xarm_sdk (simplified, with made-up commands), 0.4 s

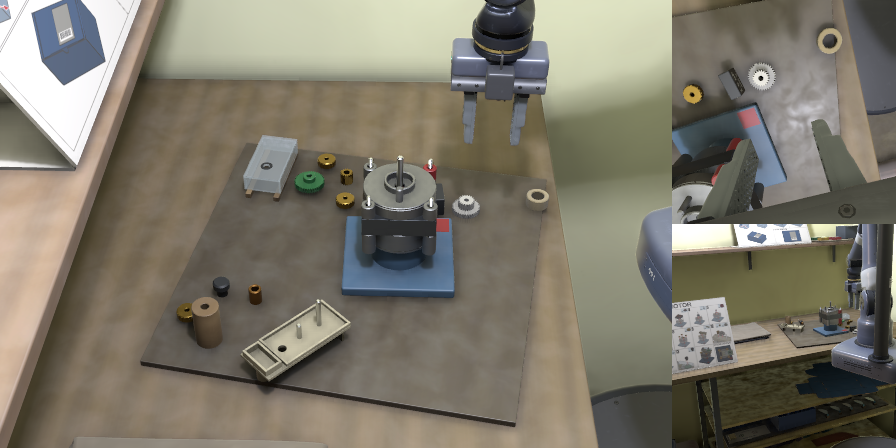R 314 -215 163, 1 0 -100, -92 40 -1, 46. Camera 823 742 942, -23 -72 -65, -95 32 -2
arm.set_servo_cartesian([313.7, -215.3, 163.1, -179.5, 0.3, -113.6])
arm.set_gripper_position(352)

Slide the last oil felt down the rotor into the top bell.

arm.set_servo_cartesian([233.8, -229.0, 116.1, -180.0, -0.2, -114.4])
